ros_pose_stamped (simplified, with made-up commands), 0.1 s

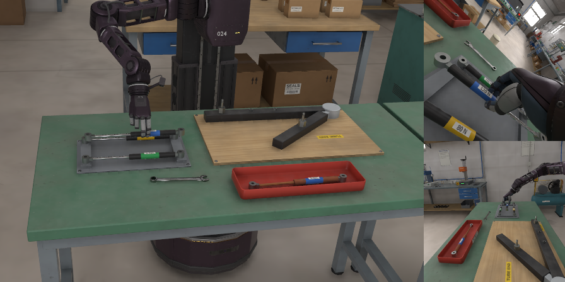R 470 -418 65, 0 0 -100, 99 -16 0, 13, tips 13 25 104, 20 50 105, 6 50 105, -8 34 49, -18 34 44. Base. Camera 1880 -789 843, -81 34 -48, 36 93 6
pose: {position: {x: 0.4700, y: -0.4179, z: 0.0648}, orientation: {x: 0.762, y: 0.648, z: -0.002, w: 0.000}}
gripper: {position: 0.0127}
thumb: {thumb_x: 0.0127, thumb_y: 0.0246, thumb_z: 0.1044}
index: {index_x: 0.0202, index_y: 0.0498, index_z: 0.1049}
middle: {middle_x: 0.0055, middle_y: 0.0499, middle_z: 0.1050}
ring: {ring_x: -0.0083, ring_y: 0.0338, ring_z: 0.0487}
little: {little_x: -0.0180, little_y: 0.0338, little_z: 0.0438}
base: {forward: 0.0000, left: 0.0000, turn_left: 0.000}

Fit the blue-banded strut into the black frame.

pose: {position: {x: 0.4751, y: -0.3635, z: 0.0805}, orientation: {x: 0.776, y: 0.631, z: -0.001, w: 0.000}}
gripper: {position: 0.0000}
thumb: {thumb_x: 0.0138, thumb_y: 0.0395, thumb_z: 0.0999}
index: {index_x: 0.0190, index_y: 0.0435, index_z: 0.1026}
middle: {middle_x: 0.0046, middle_y: 0.0419, middle_z: 0.1020}
ring: {ring_x: -0.0083, ring_y: 0.0345, ring_z: 0.0481}
little: {little_x: -0.0179, little_y: 0.0345, little_z: 0.0430}
